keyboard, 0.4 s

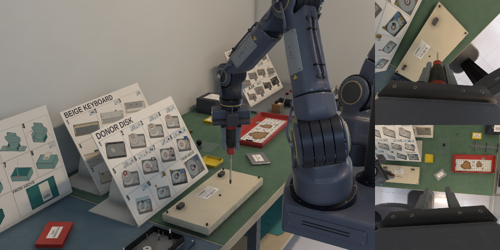R 344 291 1617, -36 92 16, 40 -1 92, 38. L 118 565 1378, 0 100 0, 100 0 3, 29. Base. Camera 754, -1 34 94, 100 2 0

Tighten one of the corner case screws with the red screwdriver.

L> d46 w39 q50 x29
